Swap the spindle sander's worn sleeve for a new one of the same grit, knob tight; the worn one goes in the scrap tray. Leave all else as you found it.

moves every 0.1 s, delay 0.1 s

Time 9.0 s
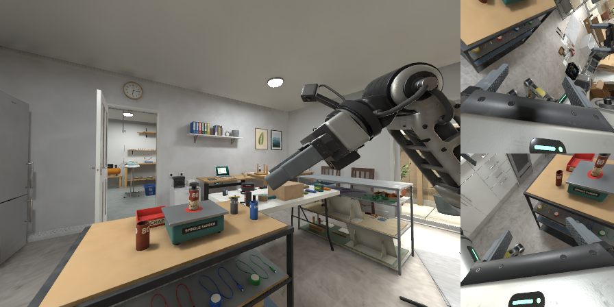C499 R517509318423559523529501596110e602535303 L426505285556567549583458463110e377525219 E479499

hold
R500499500 L500499500
R500495500e500495500 L500495500e500495500
R500490500e500489500 L500490500e500489500
R500485500e501485500 L500485500e500485500
R500481500e500481500 L500481500e500481500
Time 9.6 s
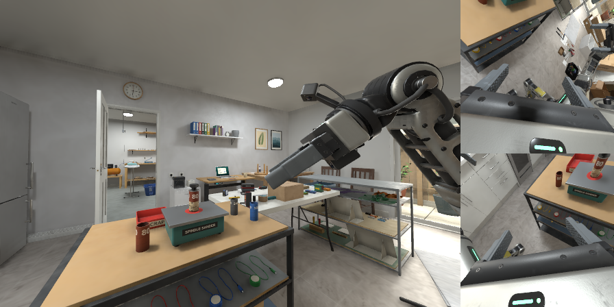C499 R519508319423559524530501595110e604533303 L428503287557567548582458462110e378524221 E479499

R500477500e499478501 L500477500e501478501
R500475500e497477502 L500475500e501477502
R500476500e498478501 L500477500e501478502
R500480500e500480500 L500481500e500481500
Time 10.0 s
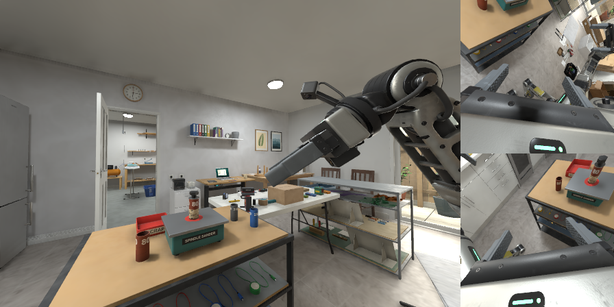C499 R521507315423559523529501596110e605532300 L431502283557567549582458462110e381522218 E479499

R500482500e501482500 L500482500e500481499
R500481500e500481500 L500480500e500480500
R500480500e500480500 L500479500e500480501
R500480500e501480500 L500481500e500480500
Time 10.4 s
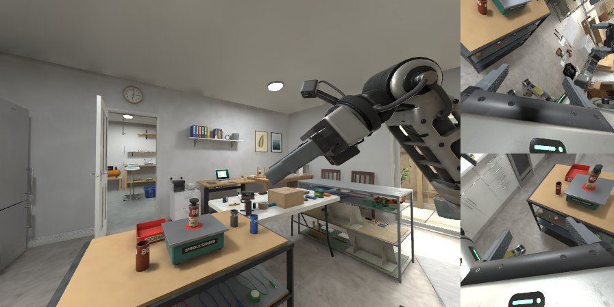C498 R519506317423559524530501595110e603531301 L428501285557567548582458462110e378522221 E479499

R500480500e500480500 L500481500e500480499
R500481500e500481500 L500481500e500481500
R500482500e501481500 L500481500e500481500
R500481500e501480500 L500480500e500480500
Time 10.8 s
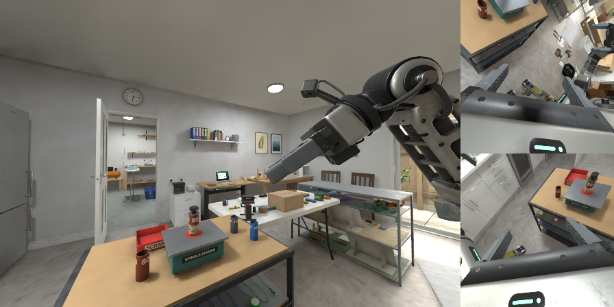C499 R517505318423559523529501596110e601530303 L427500286557567549582458462110e377521221 E479499

R500479500e500479500 L500479500e500479500
R500479500e500479500 L500480500e500480500
R500480500e500480500 L500480500e500480499
R500481500e501481500 L500481500e500480499
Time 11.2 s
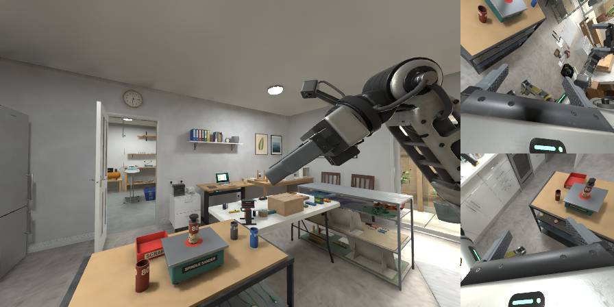C499 R518506317423559524530501595110e602532301 L428502286557567548582458462110e377522221 E479499

R500479500e500479500 L500479500e500479500
R500479500e500479500 L500479500e500480500
R500480500e500480500 L500480500e500480500
R500480500e500480500 L500480500e500480500
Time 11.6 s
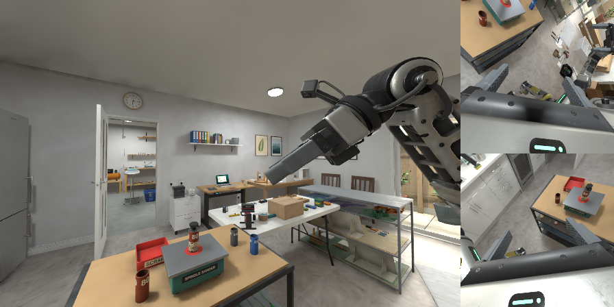C499 R517506318423559524530501595110e601531302 L426501286557567548582458462110e376522221 E479499

R500482500e501481499 L500482500e499481499
R500486500e504483497 L500486500e498483497
R500490500e503488497 L500491500e498489497
R500495500 L500495500
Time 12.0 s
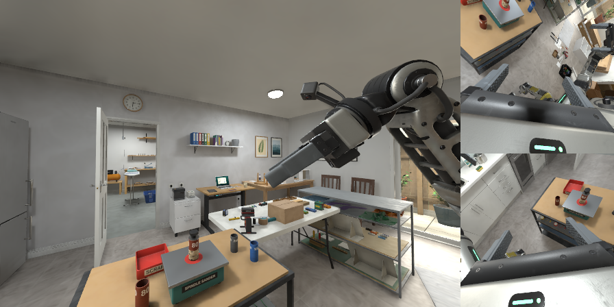C499 R518507318423559523529501596110e603532303 L428502285556567549583458463110e378523219 E479499

hold
hold
hold
hold
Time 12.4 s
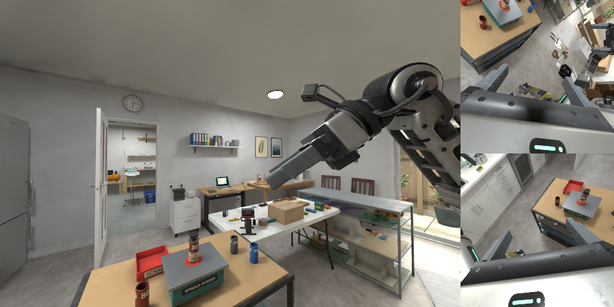C499 R520510316423559523529501596110e605535301 L429505283556567549583458463110e380526217 E479499

hold
B504500499
B514500496
B526500492
B538500488
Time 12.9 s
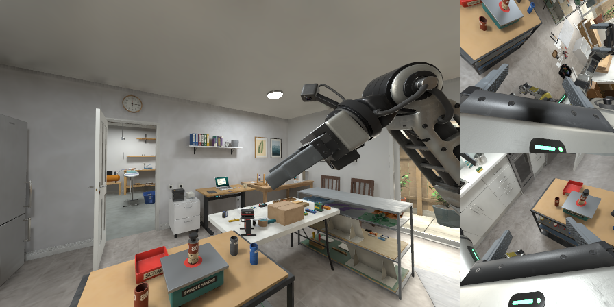C499 R519512319423559523529500596110e603538306 L428507287556567549583458463110e377528224 E479499

B548499485
B556499483
B560499481
B562499480
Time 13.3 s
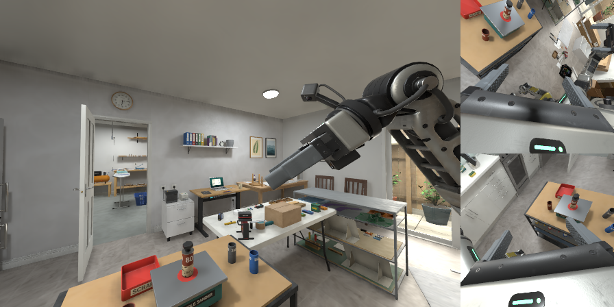C499 R518508323423559525531501595110e602534309 L426503293557567548582458461110e374525232 E479499

B562499481
B559499482
B553499483
B545499485
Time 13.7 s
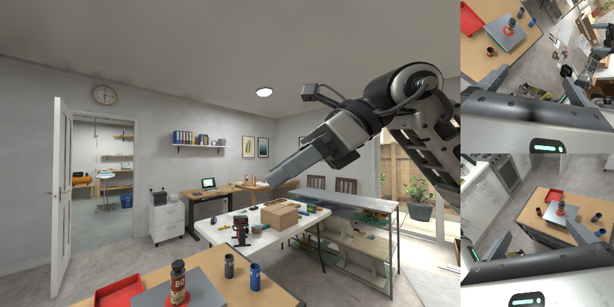C499 R516510324423559523529501596110e601536311 L425506291556567549583458463110e375526228 E479499

B535499489
B524500493
B512500496
hold
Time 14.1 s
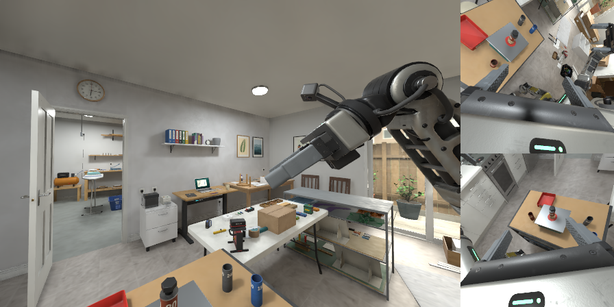C499 R513510320423559523529501596110e599536305 L423505288556567549583457463110e373526222 E479499

hold
hold
hold
hold
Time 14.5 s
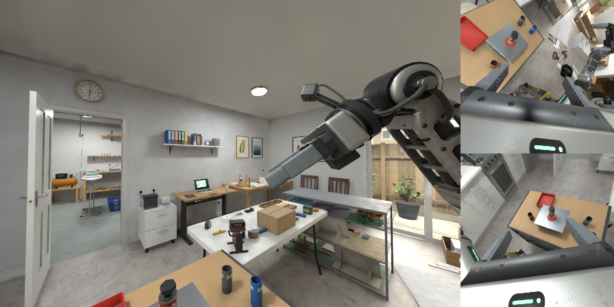C499 R514510319423559523529501596110e599536304 L423505286556567549583458463110e374526220 E479499

hold
hold
E508510
E527535
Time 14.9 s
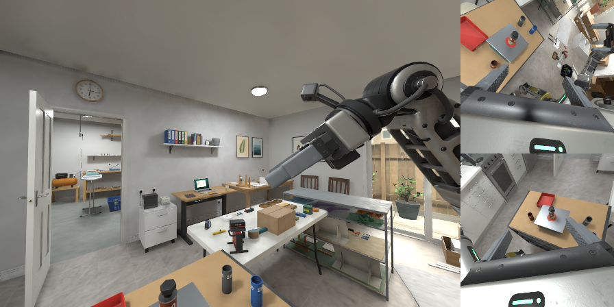C499 R514510319423559523529501596110e599536304 L423505286556567549583458463110e374526220 E479499

E553568
E576598
E589615
E589614
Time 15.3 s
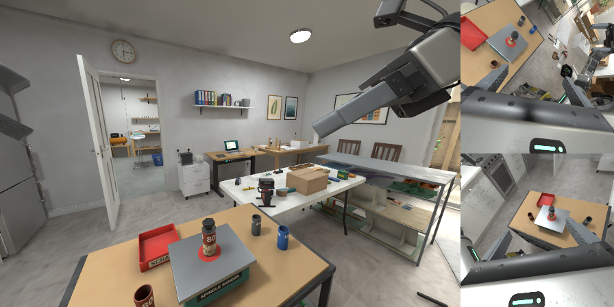C512 R532505312429559537547501588110e613530280 L437500297565567537574458448110e376521242 E498524

E574595
E548562
hold
hold
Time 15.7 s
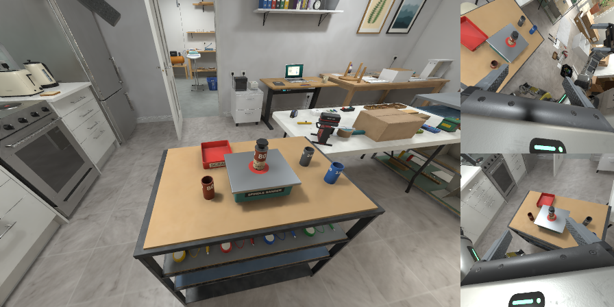C538 R559494297445559559574501568110e625520241 L465489315573567514552458426110e389511283 E510539

hold
hold
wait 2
R495511510496503499497 L501513507500498502500
R491524521491505498492 L503527515500496505495
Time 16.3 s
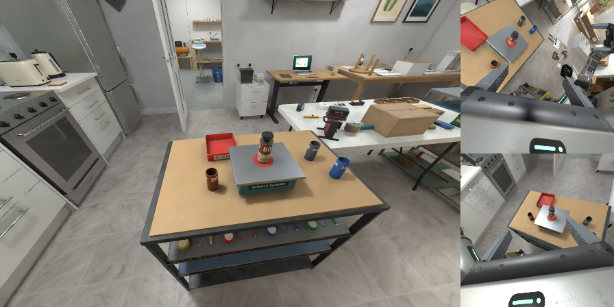C540 R561493295448560561576501565110e624517238 L467488316573567512550458425110e389509286 E511540

R487533530487507497500 L504538523500494507500
R485537533485509496496 L504544526501493508494
R484539534484509496500 L504546527501493508500
R484540534484509496495 L504546527501492508497
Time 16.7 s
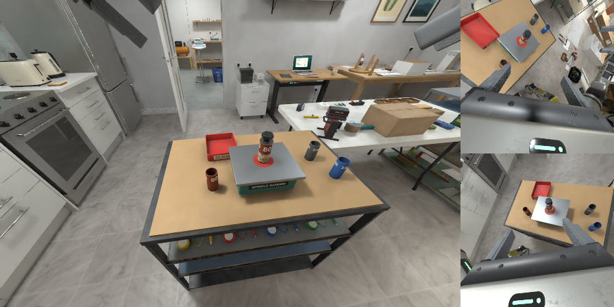C540 R555507308457574552583509554098e619516251 L469505326564574519561465429102e389514288 E511540

R484540535484510497500 L505546527500492509500
R484539534484510496494 L505546526500493509496
R484538534485510495500 L504546526501493508500e504506506
R484538534486510495493 L503546527502492508496
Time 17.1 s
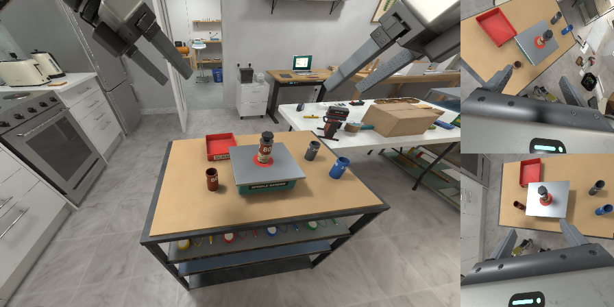C540 R548525324469588537591516538087e610516266 L471526338551582525573474437095e390518291 E511540

R485538534487511494500 L504545526502492508500
R485538534488512493493 L505545526501492508496
R485537534488512492500 L504546527502492508500
R485537534488512492493 L504545527502492508495
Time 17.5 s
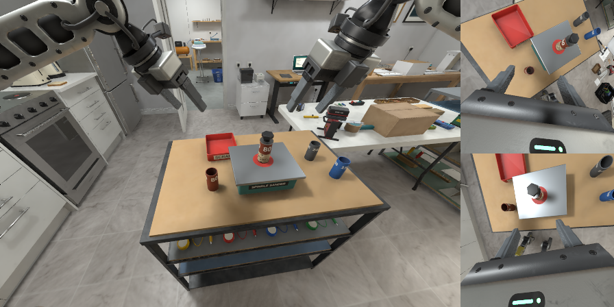C540 R541542339483596522597513519073e594517281 L473546350537587533583485446087e395521296 E511540

R484537534489511493500 L504544526502492508500
R485535533489511493496 L504543525502492507500e517506514
R487530528490510494500 L503537521501493506500e517506513
R489524522492508495500 L502528516501495505500e515507511
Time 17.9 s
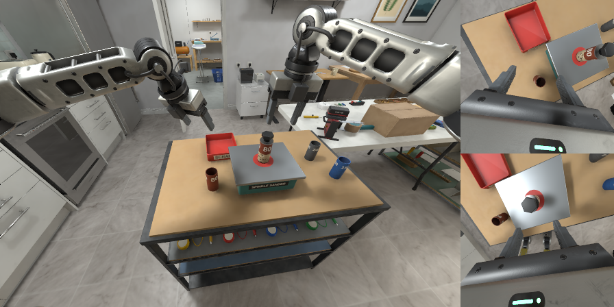C540 R534558354497600505600503500062e570519292 L475566361523589538590496456082e402525302 E511540

R494513513 L501516509501497503500
L500505503501499501497
R501499501
R500500500500500500500
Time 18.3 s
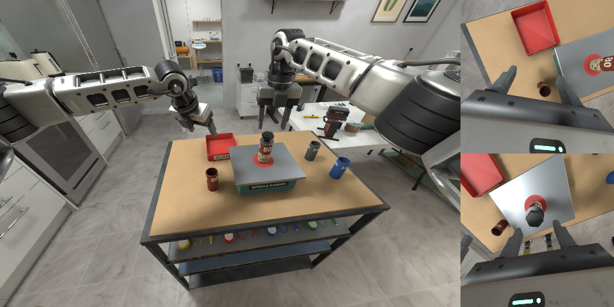C540 R532563358500600500600500495062e562520293 L475572364518590540591500460079e405526304 E511540

hold
hold
R501499500
hold
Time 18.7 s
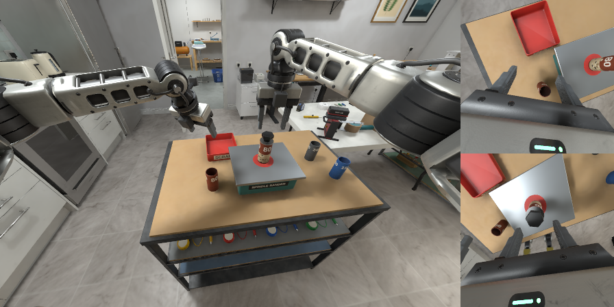C540 R532563358500600500600500495062e561520293 L475572365518590540591500460079e405526304 E511540

hold
hold
R500500500500523500500
R500500500500547500500
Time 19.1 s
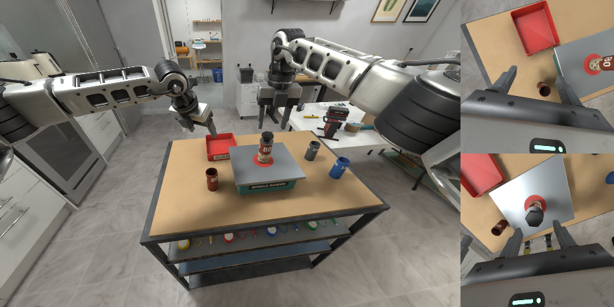C540 R532563358500600500598500481062e561520293 L475572365518590540591500459079e405526304 E511540

R500500500500555500500
R500500500500555500500
R500500500500555500500
R500500500500555500500
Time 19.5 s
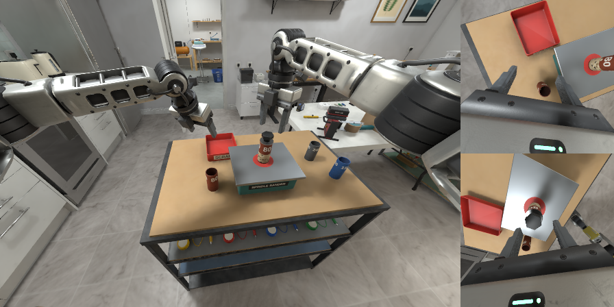C540 R532563358500600500551500414062e561520293 L475572365518590540591500459079e405526304 E511540

R500500500500554500500
R500501500500551500497
R499504501500536500500
R498509502500520500496
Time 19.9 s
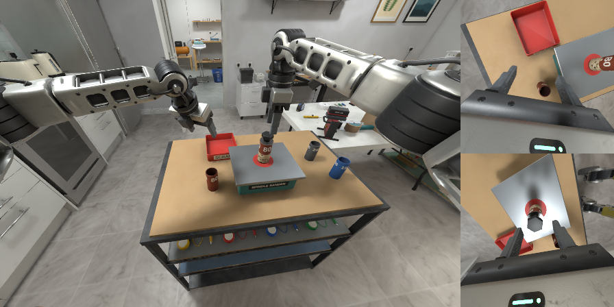C540 R532564358500600500483500402059e561521293 L475572365518590540591500459079e405526304 E511540

R497515503500513500500
R498520503500512500496
R499523502500510500500
R500521500500507500500
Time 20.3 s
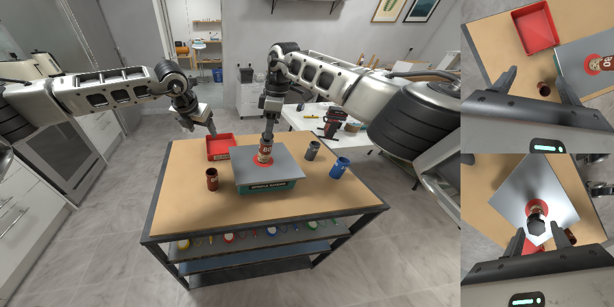C540 R531572359500600500465500406052e560525294 L475572365518590540591500459079e405526304 E511540

R500513500500504500500
hold
hold
R500500499500500500460
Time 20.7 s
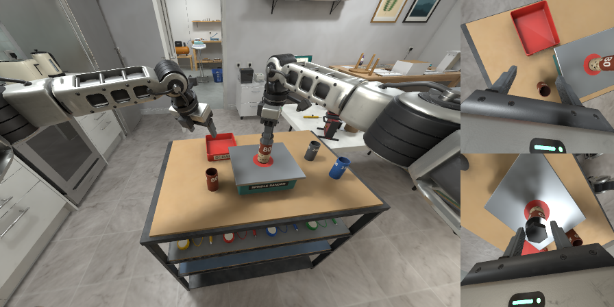C540 R531575359500600500461500408052e561526294 L475572365518590540591500459079e405526304 E511540

R500500500500500500460
R501500500500500500460
R500500498499500500490
R500500498499500500490
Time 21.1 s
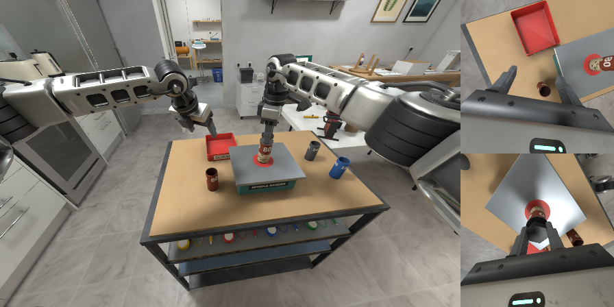C540 R531575360500600500461500408035e561526294 L475572365518590540591500459079e405526304 E511540

R500500498499499500490
hold
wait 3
R500500498499476500500
R500500498499453500500
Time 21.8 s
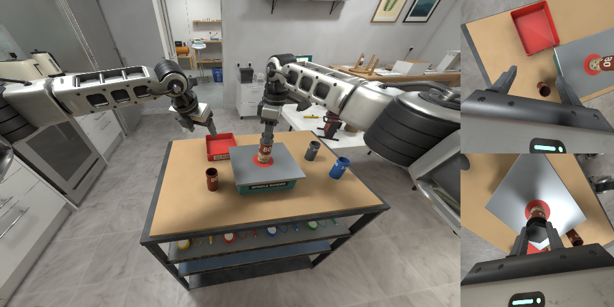C540 R531575360500600500465501406035e561526294 L475572365518590540591500459079e405526304 E511540

R500500498499445500500
R499500498499447500500
R499500497499467500500
R500500497499488500500
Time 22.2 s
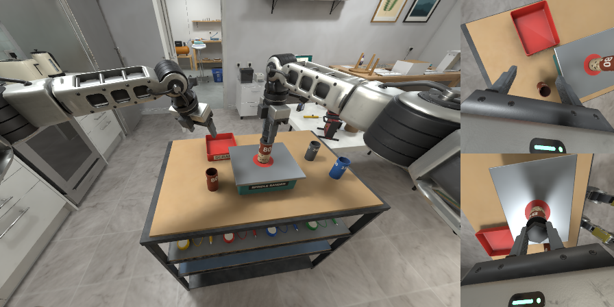C540 R531575360500600501538501408035e561526294 L475572364518590540591500459079e405526304 E511540

hold
hold
R500500498499477500500
R500500499499454500500
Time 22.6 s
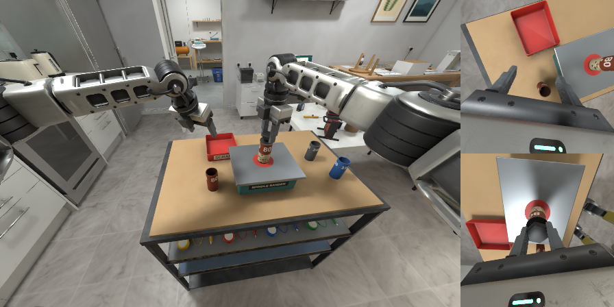C540 R531575360500600501546501411035e561526294 L475572364518590540591500459079e405526304 E511540

R500500499499447500500
R500500500500446500500
R500500500500446500500
R500500500500446499500
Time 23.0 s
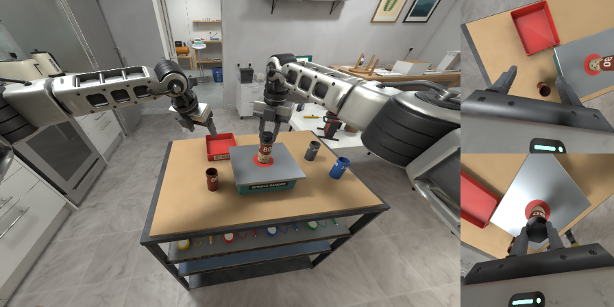C540 R531575360500600500596501471035e560526294 L475572364518590540591500459079e405526304 E511540

R500500500500446499500
R500500500500447500500
R500500500500447500500
R500500500500446499500
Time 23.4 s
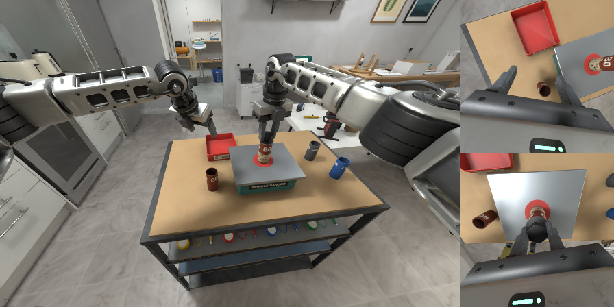C540 R530575360500600500581500559035e559526294 L475572365518590540591500459079e405526304 E511540

R500500500500446500500
R501500500500447500500
R501500500501447500500
R501500500500447500500
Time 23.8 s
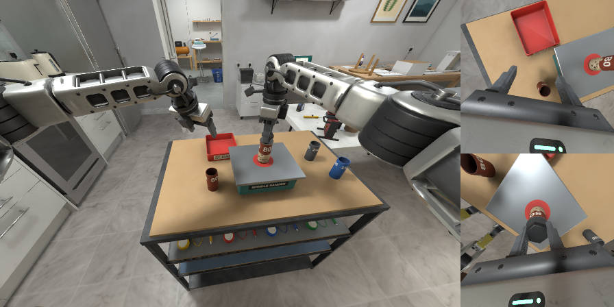C540 R530575360500600500523500597035e559526294 L475572365518590540591500459079e405526304 E511540

R501500500500447500500
R501500500501447500500
R501500500501446500500
R501500500500446500500
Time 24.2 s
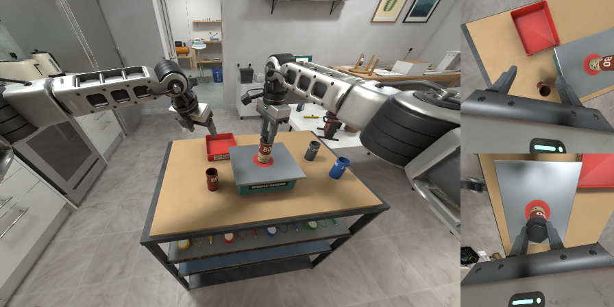C540 R530575360500600500445500584035e560526294 L475572365518590540591500459079e405526304 E511540

R501500500500447500500
R501500500501447500500
R501500500500447500500
R501500501500450500500
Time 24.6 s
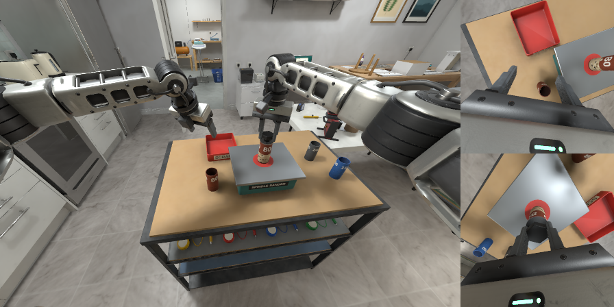C540 R531575360500600500402500517035e560526294 L475572365518590540591500459079e405526304 E511540

R501500501500469500500
R501500501500489500500
hold
hold
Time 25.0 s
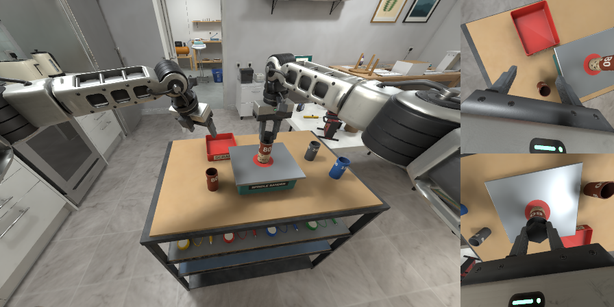C540 R531575360500600500402500479035e560526294 L475572365518590540591500459079e405526304 E511540

R500500500500501501513
hold
hold
R500500500
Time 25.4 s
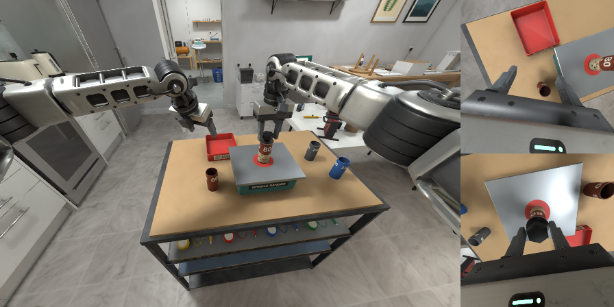C540 R531575360500600500402500479048e561526294 L475572365518590540591500459079e405526304 E511540

R500500500500504500500
R500500500500523500500
R500500500500542500500
R500500500500551500500
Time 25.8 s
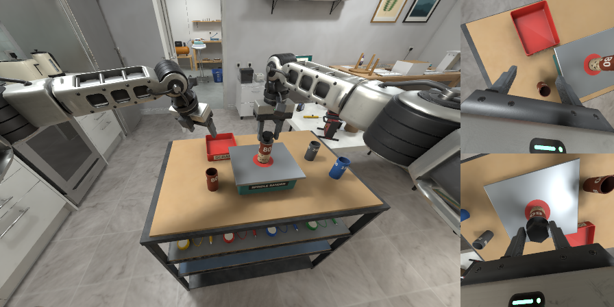C540 R531575360500600500400500504048e561526294 L475572365518590540591500459079e405526304 E511540

R500500501500553500500
R500500501500553500500
R499500500500552500500
R500500500500552500500
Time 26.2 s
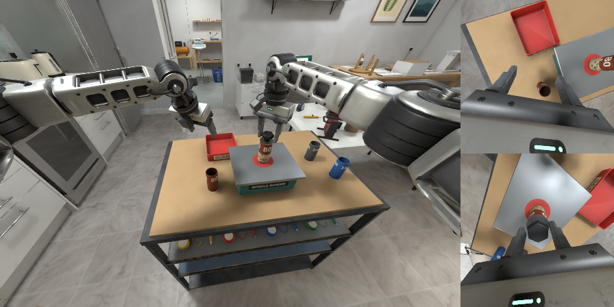C540 R531575360500600500433500574048e560526294 L475572365518590540591500459079e405526304 E511540

R500500500500553500500
R500500500500553500500
R500500500500553500500
R500500500500553500500
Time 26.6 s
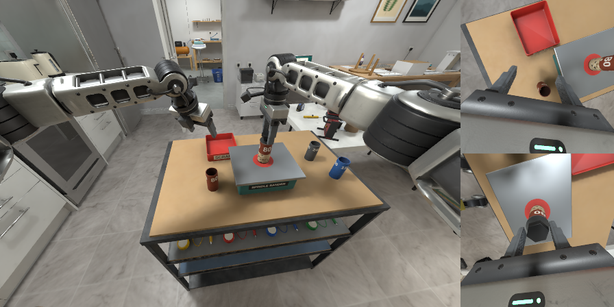C540 R531575360500600500507500600048e560526294 L475572365518590540591500459079e405526304 E511540

R500500500500553500500
R500500500500552500500
R500500500500552500500
R500500500500553500500
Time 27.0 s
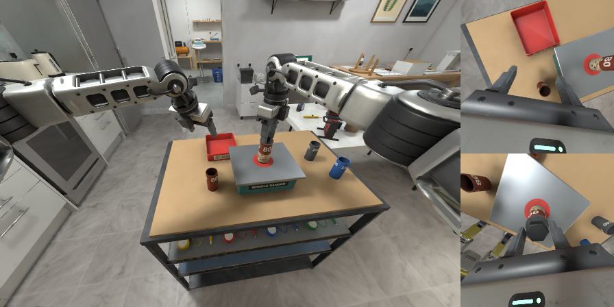C540 R531575360500600500577500564048e560526294 L475572365518590540591500459079e405526304 E511540

R500500500500553500500
R500500501500553500500
R500500501500553500500
R500500500500552500500
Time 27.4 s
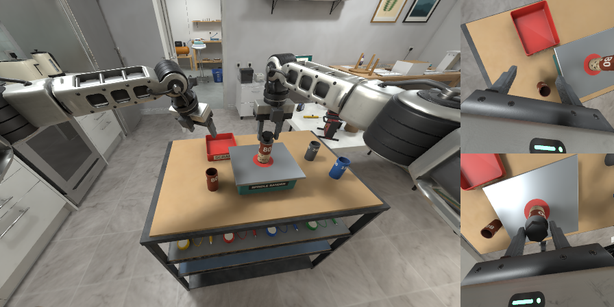C540 R531575360500600500599500489048e560526294 L475572365518590540591500459079e405526304 E511540

R500500500500552500500
R500500500500553500500
R500500500500553500500
R500500500500553500500
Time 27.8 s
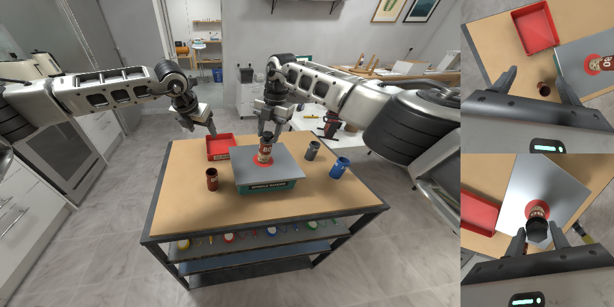C540 R531575360500600500561500421048e560526294 L475572365518590540591500459079e405526304 E511540

R500500500500553500500
R500500500499553500500
R500500500499549500500
R500500500500530500500
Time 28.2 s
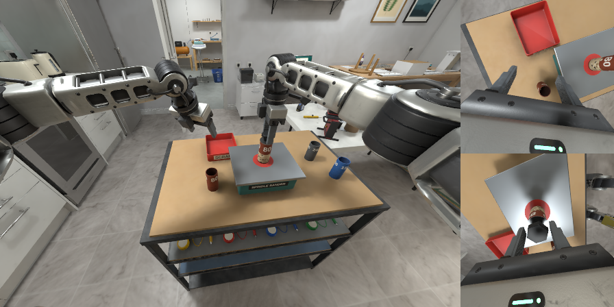C540 R531575360500600500485500401048e559526294 L475572365518590540591500459079e405526304 E511540

hold
hold
R499500500500500500460
R499500500500500500460
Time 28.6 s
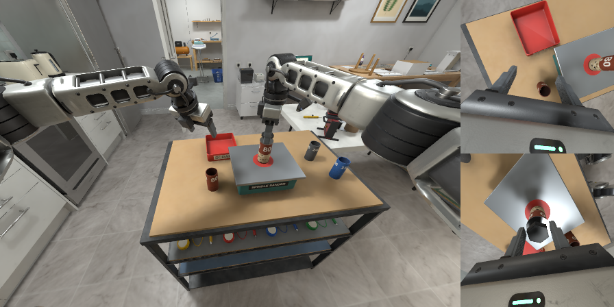C540 R531575360500600500469500405048e560526294 L475572365518590540591500459079e405526304 E511540

R500500500500500500460
R500500500500500500490
R500500500500496500490
R500500500500477500490
